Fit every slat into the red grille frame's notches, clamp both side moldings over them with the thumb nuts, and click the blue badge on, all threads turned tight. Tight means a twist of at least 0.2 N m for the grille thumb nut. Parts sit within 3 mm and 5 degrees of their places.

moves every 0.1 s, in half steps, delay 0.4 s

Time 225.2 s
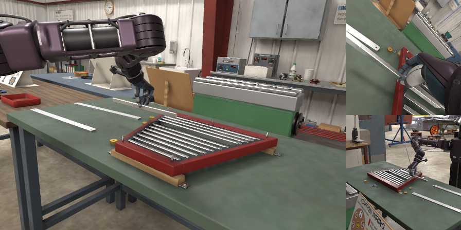C516 R475555481500600501560500580007t512531604i520551605m506551605r492536547l481535543e483493400

R595498444
R592498445
R589502445
R576508453
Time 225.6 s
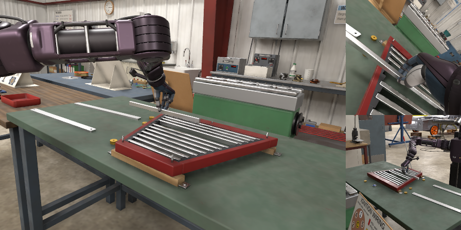C516 R495555470499600501560500580007t512531604i520551605m506551605r492536547l481535543e486496385

R561518465
R538528477
R514534490
R501528498
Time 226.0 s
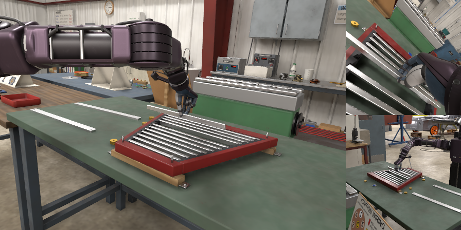C516 R515556458499600501560500580007t512531604i520551605m506551605r492536547l481535543e487500374

R497512500
hold
hold
hold
